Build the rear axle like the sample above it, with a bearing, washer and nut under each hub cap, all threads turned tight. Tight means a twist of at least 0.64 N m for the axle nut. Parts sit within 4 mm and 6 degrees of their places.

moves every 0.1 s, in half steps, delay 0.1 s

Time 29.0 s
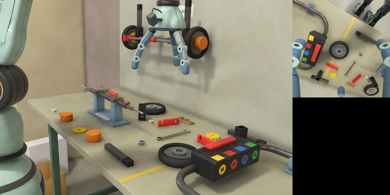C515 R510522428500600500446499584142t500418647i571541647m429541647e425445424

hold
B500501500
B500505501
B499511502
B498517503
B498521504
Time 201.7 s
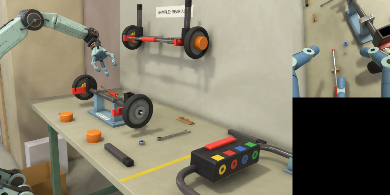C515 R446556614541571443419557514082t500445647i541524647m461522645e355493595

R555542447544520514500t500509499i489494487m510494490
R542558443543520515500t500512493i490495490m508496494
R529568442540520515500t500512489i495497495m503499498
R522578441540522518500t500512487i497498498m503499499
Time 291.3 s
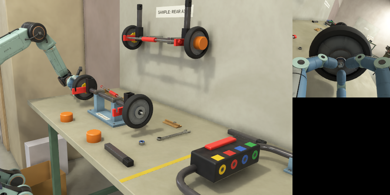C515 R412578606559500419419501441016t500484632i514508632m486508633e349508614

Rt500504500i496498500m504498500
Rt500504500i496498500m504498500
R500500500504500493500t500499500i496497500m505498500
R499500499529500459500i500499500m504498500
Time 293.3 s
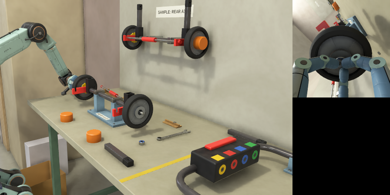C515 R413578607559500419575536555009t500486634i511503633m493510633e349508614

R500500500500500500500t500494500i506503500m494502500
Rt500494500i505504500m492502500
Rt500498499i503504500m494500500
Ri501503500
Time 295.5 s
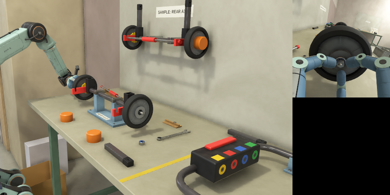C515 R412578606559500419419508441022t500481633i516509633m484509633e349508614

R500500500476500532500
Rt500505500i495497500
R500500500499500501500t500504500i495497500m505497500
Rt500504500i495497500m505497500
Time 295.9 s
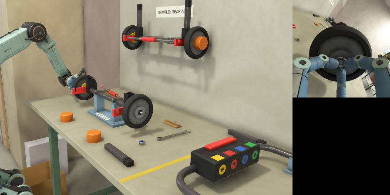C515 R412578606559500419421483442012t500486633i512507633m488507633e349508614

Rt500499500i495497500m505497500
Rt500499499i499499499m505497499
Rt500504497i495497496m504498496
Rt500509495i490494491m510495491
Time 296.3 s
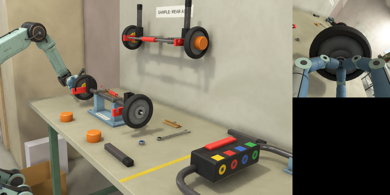C515 R412578606559500419421482442007t500486633i510505634m492504634e349508614

Rt500512493i485492487m514492487
R501500499t500510494i487492489m512493489
Rt500511493i486491488m514492488
R501500499505500494500t500512492i484490486m515491486
R501500499531500461500t500513492i483490485m517490485
R501500499558500423500
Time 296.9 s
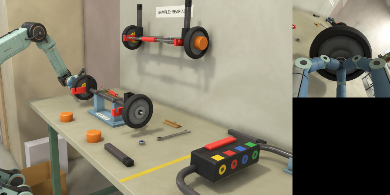C515 R412578606559500419420484442007t500487633i510506634m492505634e349508614

R501500499568502405500t500513491m516489485
R503500497570502404500t500514490
R503500497570500404500i479494484m514486485
R503500497571500402500
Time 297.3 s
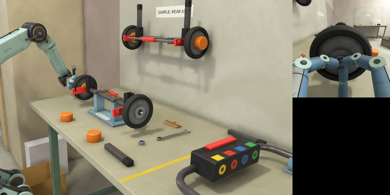C515 R412579607559500419435559452010t500486634i513502634m494509634e349508614

R501500499573500404500i479497485m513484485
R501500499573500404500
R503502497571500405500t500514489i478499485m511481485
R504502498570500404500i478501485m510479485
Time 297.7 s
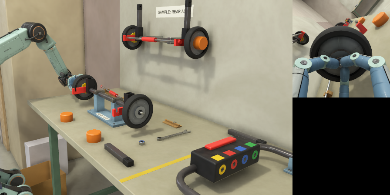C515 R412578607559500419497600498009t500487634i513499633m495511633e349508614

R504500501571500402500i478504487m509478486
R506500503568500408500t500512491i483499487m510484486
R504500504548500436500
R506500505527500465500t500511492i486499488m507487489
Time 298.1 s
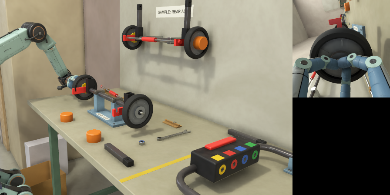C515 R412578606559500419560567544005t500488632i509496631m502510630e349508613

R506500505512500484500t500507495i490501493m501492495
Rt500499499i499507499m491498501
Rt500493501i507511502m483503505
Ri508512503m482504506
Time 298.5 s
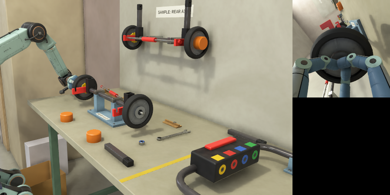C515 R413578606559500419570550551004t500488631i509495630m503507627e350508614

Rt500494501i507509503m483503505
Rt500498501i504506502m490501503
Rm496499500
Ri500502500m500499500
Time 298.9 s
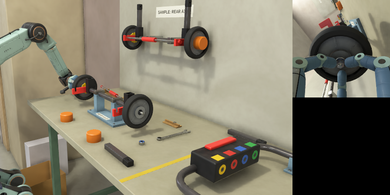C515 R413578606559500419570550551022t500481633i516508633m483510633e350508614

hold
hold
R491500510
R482500522
R481500526
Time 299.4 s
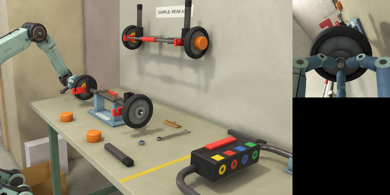C515 R413578607559500419570550551022t500481633i516509633m484509633e349508614

R485500519
R492500512
hold
hold
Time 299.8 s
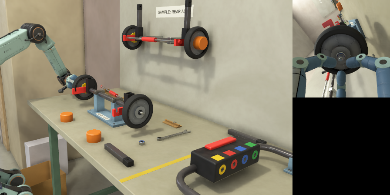C515 R409578612559500419570550551022t500481633i516509633m484509633e347509616

R500500500
R499498499500500503500t500494500i505503500m495503500
R490490493505500510500t500492500i507504500m493504500
R478480488509500519500
R467468480514498529500
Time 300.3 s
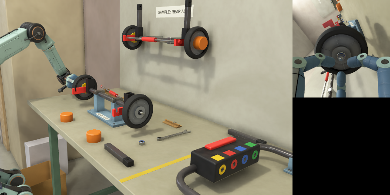C515 R408577611559505419567552552033t500475633i521512633m479512633e345503614

R458460475518496536500
R454456474520496540500
R454456474519494542500
R455456472519492542500
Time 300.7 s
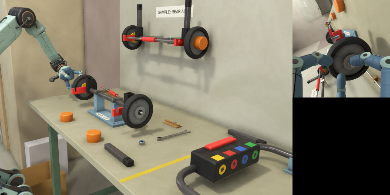C515 R400570606557528423552560561038t500473633i523513633m477513633e338487603

R454454471521492542500
R454454471523490540500
R455456469521488539500
R459460471520488537500
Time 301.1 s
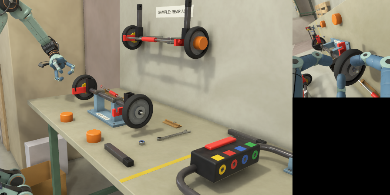C515 R389561600550557434527562574038t500473633i523513633m477513633e327470583

R462462473520488535500
R469470480515490525500
R478478485511494518500
R488490495
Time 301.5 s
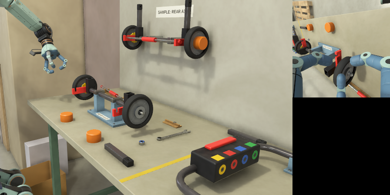C515 R380554595539576448505555584038t500473633i523513633m477513633e317461565

hold
R501500501500500500500
hold
hold
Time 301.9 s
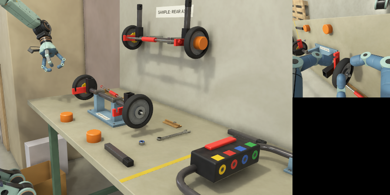C515 R379553594536579450502553585038t500473633i523513633m477513633e315461562

B499496500
B496489500
B493481500
B491475500
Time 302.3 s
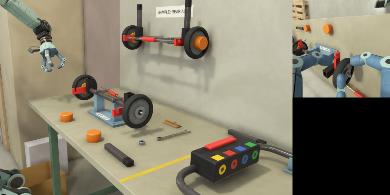C515 R380553593537579450502553585038t500473633i523513633m477513633e316461560

B490471500
B489469500
B489469500
B489470500
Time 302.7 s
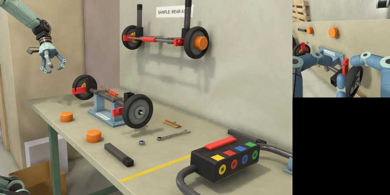C515 R383553580537579450502553585038t500473633i523513633m477513633e319461548

B490473500
B492478500
R499500501 B495485500
B498493500
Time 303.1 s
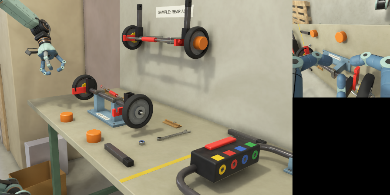C515 R387553567537579450502552585038t500473633i523513633m477513633e323461535

B500498500
B501498500
B501496500
B502493500
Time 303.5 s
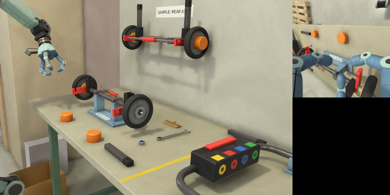C515 R388553566537579450502553585038t500473633i523513633m477513633e324461533

B503490500
B504487500
B504484500
B504482500
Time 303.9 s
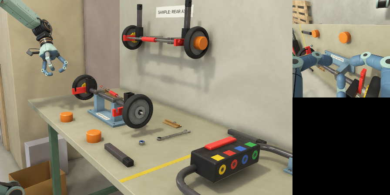C515 R391553563537579450502553585038t500473633i523513633m477513633e327461531

B505481499
B506479499
B507477500
B507474500
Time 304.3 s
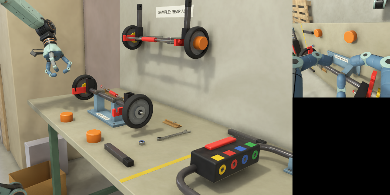C515 R398553557536579450502553585038t500473633i523513633m477513633e334461525

B508472500
B508471500
B508470500
B509468500
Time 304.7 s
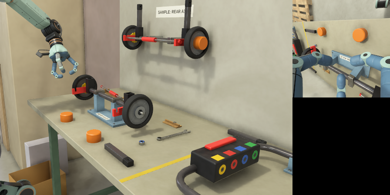C515 R408553550536579450502553585038t500473633i523513633m477513633e344461517

B510466500
B510465500
B510464500
B510463500
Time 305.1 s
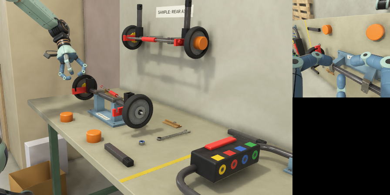C515 R420553540536579450502553585038t500473633i523513633m477513633e356461508

B510462499
B510461499
B511461500
B511461500
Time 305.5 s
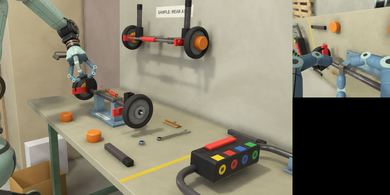C515 R433553529536579450502553585038t500473633i523513633m477513633e369461497

B511461500
B511460500
B511461500
B511460500
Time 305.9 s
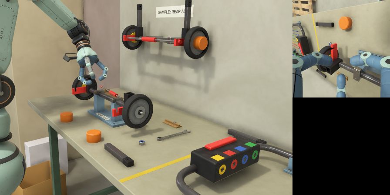C515 R448553518536579450502553585038t500473633i523513633m477513633e383461486

B511461500
B511462499
B510463499
B510463500
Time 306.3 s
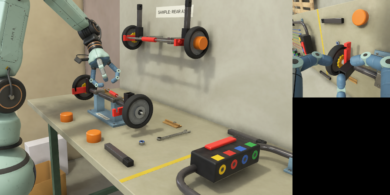C515 R462553507536579450503553585038t500473633i523513633m477513633e397461475

B510464500
B510466500
B509467500
B509468500
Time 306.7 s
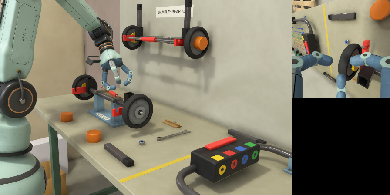C515 R475553496536579450503553585038t500473633i523513633m477513633e410461464

B508469500
B508472500
B508473500
B507475500
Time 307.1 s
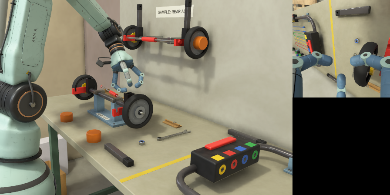C515 R486553488536579450503553585038t500473633i523513633m477513633e421461456

B506477499
B506479499
B505481500
B505483500
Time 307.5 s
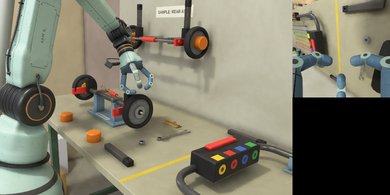C515 R494553481536579450503553585038t500473633i523513633m477513633e430461449

B504486500
B503488500
B503490500
B502493500
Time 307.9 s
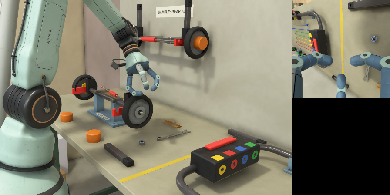C515 R499553477536579450503553585038t500473633i523513633m477513633e435461445

B501496500
hold
hold
hold
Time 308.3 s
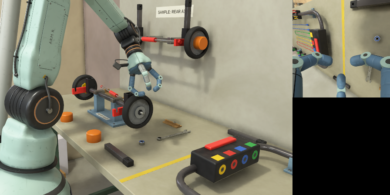C515 R501553475536579450503553585038t500473633i523513633m477513633e437461443

hold
R494522492508494510500
R488546484514488521500
R483566477523482529500
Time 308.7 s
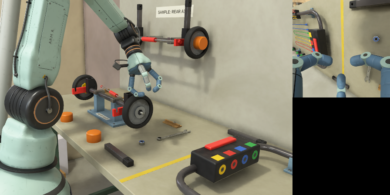C515 R501555475535581452500551586038t500473633i523513633m477513633e436461443

R483580480528478534500
R486588495531476537500
R489588512531476534500
R494588524534474531500
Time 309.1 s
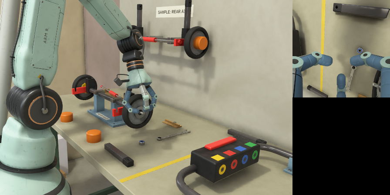C515 R496572472519595474476530592038t500473633i523513633m477513633e435460441

R497582527532476527500
R499568518524484519500
R501554511513490509500
R500528506506494503500
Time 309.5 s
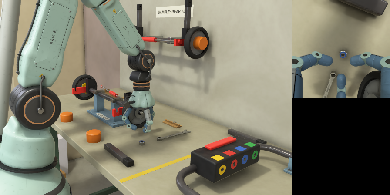C515 R495590478501600497458503591038t500473633i523513633m477513633e445463447

hold
hold
hold
R499518499
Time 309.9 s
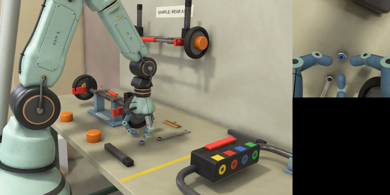C515 R495594478500600500455500590038t500473633i523513633m477513633e448464449

R498534496
R500536497
R500526500
R499514501
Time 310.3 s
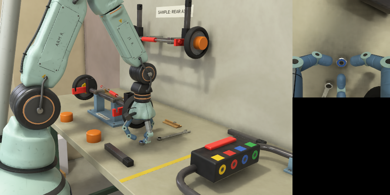C515 R495599478500600500455500590038t500473633i523513633m477513633e452466451

R500504500
hold
Rt500507500i496497500m505497500
hold
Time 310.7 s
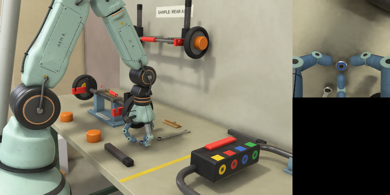C515 R495601478500600500455500590038t500474633i523513633m477513633e453467452

Ri496497500
Rt500504500i495498500m505497500
Ri495498500m505497500
Rt500503500i495498500m505497500
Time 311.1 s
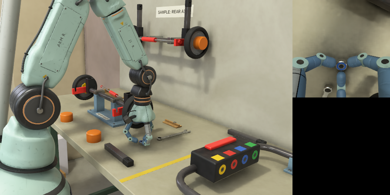C515 R495601478500600500455500590024t500481633i518510633m483510633e453467452

Rt500504500i496497500m505497500
Rt500504500i496497500m505497500
Rt500500499i499499499m501499499
Rt500502497i495497496m505497496
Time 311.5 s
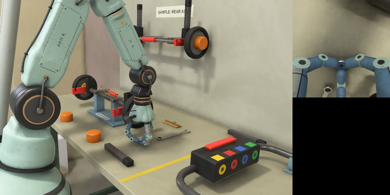C515 R495601478500600500455500590016t500484634i514508634m486508634e453467452

Rt500503497
Rt500504498i495498497m506497497
hold
hold
hold
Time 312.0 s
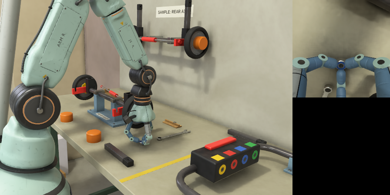C515 R495601478500600500455500590016t500484633i514508632m487508633e453467452

Rt500504498i494497497m506496496
hold
Rt500505497i493496496m508495495
Rt500506496i492496495m508495494
hold
Rt500507496i490495494m510494493
hold
Rt500508495i489494493m511494492
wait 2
R500482500
R500464500501502501500
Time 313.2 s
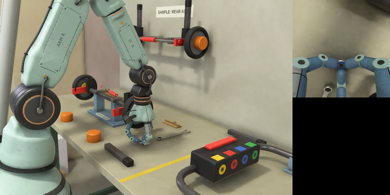C515 R495599478500600500455500590016t500484633i514508633m487508633e452466451

R504462501504508504500
R508470500509516508500
R510478498516528515500
R511484497519538520500
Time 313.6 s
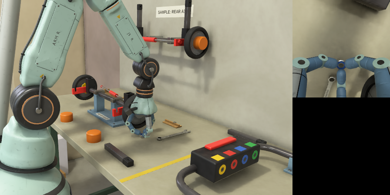C515 R496592478494600507468491594015t500484633i513508633m487508633e449465448

R513486498521540525500i489493492m511493492
R514486499520540526500
R514486499520542529500
R513488501518540530500
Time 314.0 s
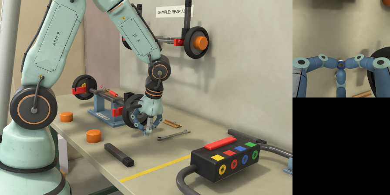C515 R499589479482595524497475597015t500484633i514508633m487507633e452466447

R511488502516540533500
R510488504514538535500
R507488504513536536500
R506488505512536538500
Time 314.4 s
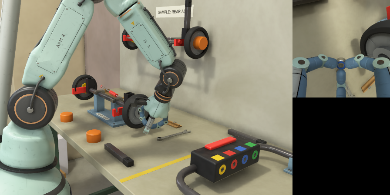C515 R501586480467583544537468587015t500484633i514508633m487507633e463470445

R505490507510534539500
R503490508510532542500
R500490508509530543500
R499488510506528544500
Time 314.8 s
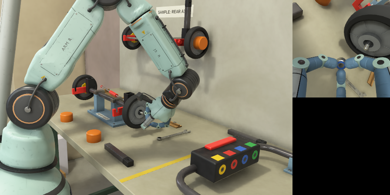C515 R501583482457570558563477574015t500484633i514508633m487507633e469474444

R499488513505526545500
R499490513505524548500
R499490510505522548500
R499490510504520549500
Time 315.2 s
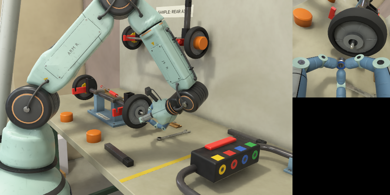C515 R501580485448550569580501560015t500484633i514508633m487507633e478480443

R496490513502518551500
R498490514502516551500
R499492513501514550500
R498494511501510547500
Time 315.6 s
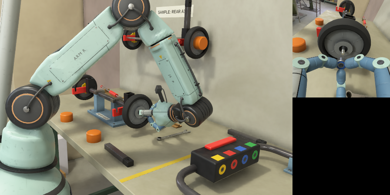C515 R500577488443528577581531549015t500484633i514508633m487507633e486487442

R496502513502506537500
R494512513502504521500
R495510509500502508500
R497504503500500503500
